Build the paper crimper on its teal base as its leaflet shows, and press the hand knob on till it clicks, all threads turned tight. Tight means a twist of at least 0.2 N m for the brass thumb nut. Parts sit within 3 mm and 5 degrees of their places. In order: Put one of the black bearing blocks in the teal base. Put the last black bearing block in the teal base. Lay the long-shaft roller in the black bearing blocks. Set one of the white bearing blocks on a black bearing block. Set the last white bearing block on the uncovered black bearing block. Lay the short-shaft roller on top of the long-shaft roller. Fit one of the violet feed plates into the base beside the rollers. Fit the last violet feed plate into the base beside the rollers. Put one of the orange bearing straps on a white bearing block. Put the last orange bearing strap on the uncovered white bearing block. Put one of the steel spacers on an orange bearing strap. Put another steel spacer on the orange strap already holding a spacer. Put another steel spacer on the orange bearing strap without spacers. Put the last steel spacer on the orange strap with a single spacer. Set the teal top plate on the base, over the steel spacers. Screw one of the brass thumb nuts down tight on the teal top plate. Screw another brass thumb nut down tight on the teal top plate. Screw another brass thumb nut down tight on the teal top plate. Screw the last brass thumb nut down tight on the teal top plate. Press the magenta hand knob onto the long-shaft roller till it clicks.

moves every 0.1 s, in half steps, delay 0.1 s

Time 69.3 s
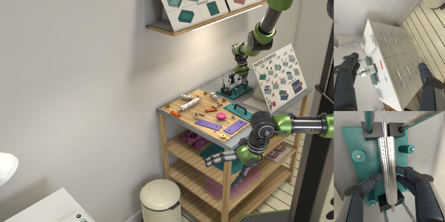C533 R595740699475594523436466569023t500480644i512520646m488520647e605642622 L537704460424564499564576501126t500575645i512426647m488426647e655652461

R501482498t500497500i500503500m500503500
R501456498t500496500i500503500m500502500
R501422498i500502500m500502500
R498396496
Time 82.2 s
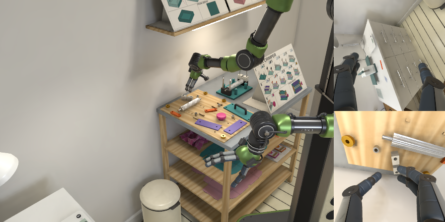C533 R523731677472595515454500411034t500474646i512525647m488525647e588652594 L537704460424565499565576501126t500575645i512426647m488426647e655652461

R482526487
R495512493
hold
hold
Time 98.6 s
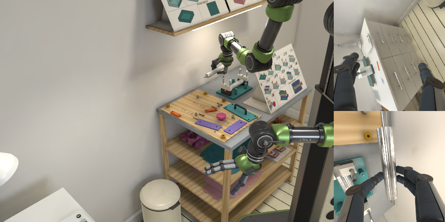C533 R569715704463580548444440557022t500481645i512520647m488520646e602661603 L537714460424564499564576501126t500575645i512426647m488426647e655661461

R628492505482500487500
R610506486470500482500
R583526471464500480500
R557544467463500481500
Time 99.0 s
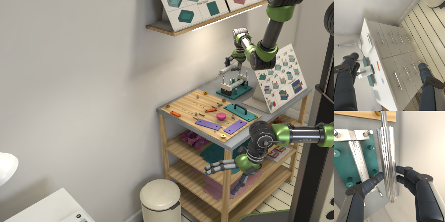C533 R590714706467585542441447561022t500481645i512520647m488520646e607660607 L538714460424564499564576501126t500575645i512426647m488426647e655661461

R535556469471500485500t500522491i500480492m500481493
R517554480482502490500
R508544488
hold
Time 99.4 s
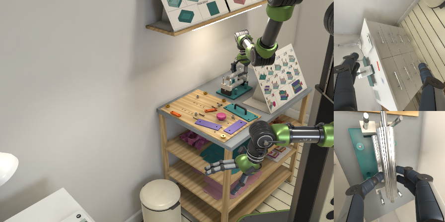C533 R598723701475593526437464568022t500481645i512520647m488520646e607658613 L538714460424564499564576501126t500575645i512426647m488426647e655661461

hold
hold
hold
R500498497
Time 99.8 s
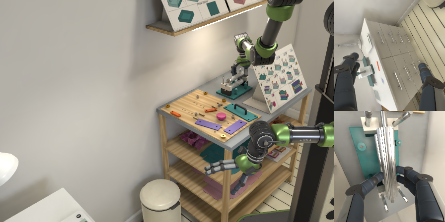C533 R598726701477594526437465569022t500481645i512520647m488520646e607657613 L538714460424564499564576501126t500575645i512426647m488426647e655661461

R498502499500498497500
R496506499
R497508500
R498510499
R501510498
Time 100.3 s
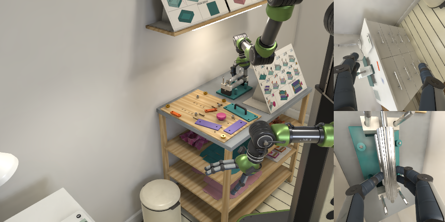C533 R597727701478594525436466569022t500481645i512520647m488520646e607657614 L538714460424564499564576501126t500575645i512426647m488426647e655661461

R501510496
R501510496
R501510498
R501510498
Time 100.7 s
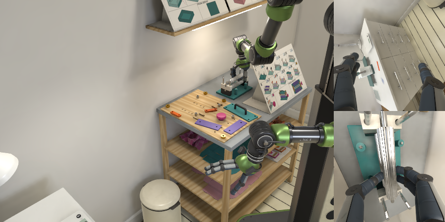C533 R597730701478594525436466569022t500481645i512520647m488520646e607657614 L538714460424564499564576501126t500575645i512426647m488426647e655661461

R501510498
R501512498
R501508498
hold
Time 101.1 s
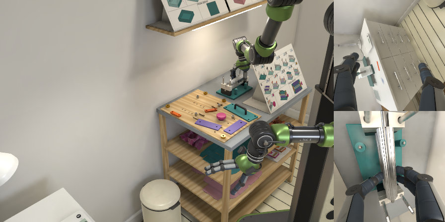C533 R597732701478594525436466569022t500481645i512520647m488520646e607656615 L538714460424564499564576501126t500575645i512426647m488426647e655661461

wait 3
R500502497t500516494i500484494m500485495
Rt500506498i500495498m500495498
Rt500499500i500501500m500501500
R500496497t500498500i500502500m500502500
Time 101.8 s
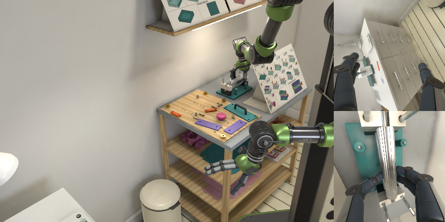C533 R597733701478594525436466569023t500481645i512521647m488521646e607656615 L538714460424564499564576501126t500575645i512426647m488426647e655661461

R500476497t500497500i500503500m500503500
R500452497t500496500i500504500m500504500
R500422497501496498500t500487500i500511500m500511500
R500408494501490498500t500480500i500518500m500518500
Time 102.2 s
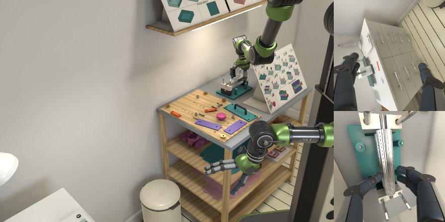C533 R597728701478594525436466569031t500476645i512525647m488525647e607657614 L538714460424564499564576501126t500575645i512426647m488426647e655661461

R495422490501476498500t500475500i500524500m500524500
R492446488501464498500t500473500i500527500m500527500
R487470484500456497500t500472500i500528500m500526500
R486480483501452496500t500474500i500523500m500526499
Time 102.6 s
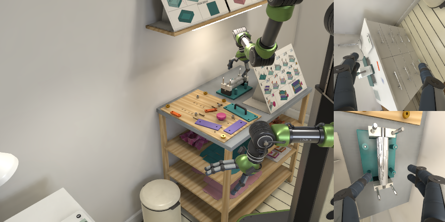C533 R596716700475594523426466558088t500447646i512552648m488552647e607658612 L538714460424564499564576501126t500575645i512426647m488426647e655661461

R484486478502450494500t500483500
R483488477504450495500t500491499i500509499
R483490477505450494500
R481492476504452493500
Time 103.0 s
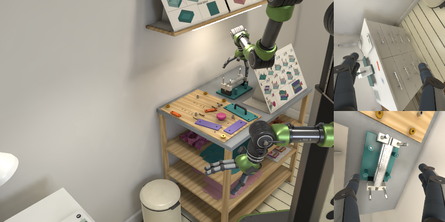C533 R594714697472595517413468538126t500426646i512572647m488573646e606659608 L538714460424564499564576501126t500575645i512426647m488426647e655661461

R481494476504452493500
R480494475504452493500
R478496473504450493500
R477494472504450493500
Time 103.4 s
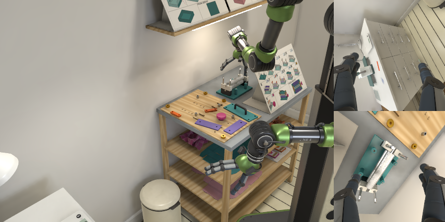C533 R590714693472595511405471511126t500425645i512574647m488574646e605661604 L538714460424564499564576501126t500575645i512426647m488426647e655661461

R476496469505450491500
R475496468505452491500
R473496467505452491500
R472498465505452491500
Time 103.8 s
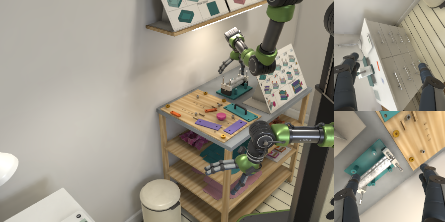C533 R586713688475597505405477479126t500425645i512574647m488574646e604663598 L538714460424564499564576501126t500575645i512426647m488426647e655661461

R469498463505452491500
R469498460505452491500
R466498457504452493500
R467500456504454493500
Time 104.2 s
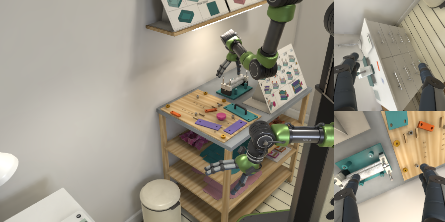C533 R580713681480598501414483453126t500425645i512574647m488574646e604665592 L538714460424564499564576501126t500575645i512426647m488426647e655661461

R476500466504466495500
hold
hold
hold
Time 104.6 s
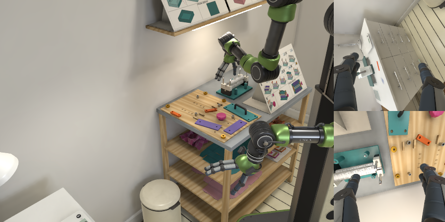C533 R576713677482598500423486438126t500425645i512574647m488574646e605666586 L537714460424565499564576501126t500575645i512426647m488426647e655661461

hold
R487500481500484497500
R472500462500468494500
R459502446502456491500
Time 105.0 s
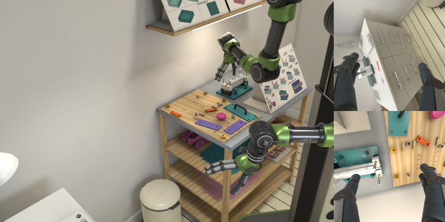C533 R576713676483598499425486436126t500425645i512574647m488574646e605666586 L538714460424564499564576501126t500575645i512426647m488426647e655661461

R456504438504454493500
R454504434502452494500
R452506430501452493500
R451508429500450494500
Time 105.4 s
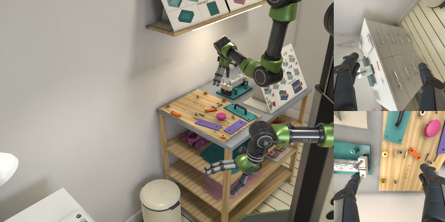C533 R568714665489599496446491416126t500425645i512574647m488574646e606667579 L537714460424565499565576501126t500575645i512426647m488426647e655661461

R450510426500450494500
R452512424500450494500
R453512423501450496500
R454514421500450497500
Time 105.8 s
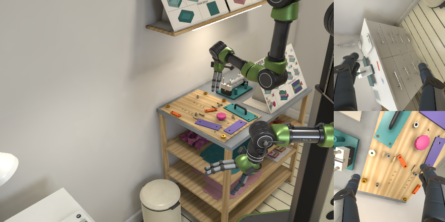C533 R559716653494600494472492404126t500425645i512574647m488574646e610667572 L537714460424564499564576501126t500575645i512426647m488426647e655661461

R458516419500452497500
R462516422501452498500
R466518423501450498500
R469518426501450498500
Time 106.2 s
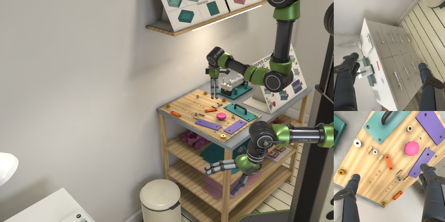C533 R553718641498600493496493400126t500425645i512574647m488574646e615667567 L537714460424565499565576501126t500575645i512426647m488426647e655661461

R472520428501450498500
R475520428502450501500
R478522431502450501500
R481522431503450503500
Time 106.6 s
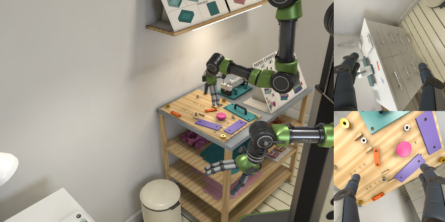C533 R548722629501600495525495403126t500425645i512574647m488574646e620667563 L537714460424565499564576501126t500575645i512426647m488426647e655661461

R484524433503452503500
R485526434503452503500
R487528436503452503500
R487530436503450503500
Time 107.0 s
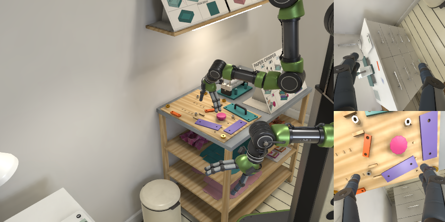C533 R544726617502600497555497416126t500425645i512574647m488574646e627666561 L538714459424564499564576501126t500575645i512426647m488426647e655661461

R488532437503450503500
R490536441503452503500
R493540447502458504500
R496542459500466503500
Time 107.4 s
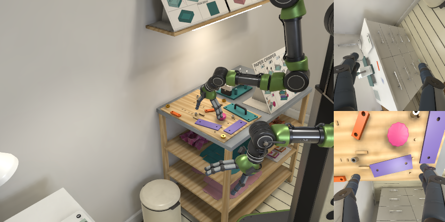C533 R542731607502600500574499433126t500425645i512574647m488574646e632664561 L538714459424564499564576501126t500575645i512426647m488426647e655661461

R496538470500476503500
R499526483
R501514493
hold
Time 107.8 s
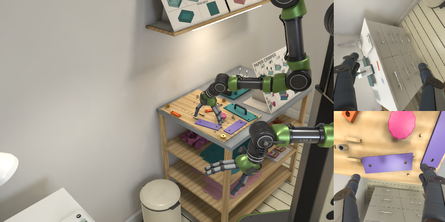C533 R541738602500600501584500446126t500425645i512574647m488574646e635664562 L538714459424564499564576501126t500575645i512426647m488426647e655661461

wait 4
R500500500
hold
hold
R502500501t500498500i500501500m500502500
Rt500491496i500509496m500509496
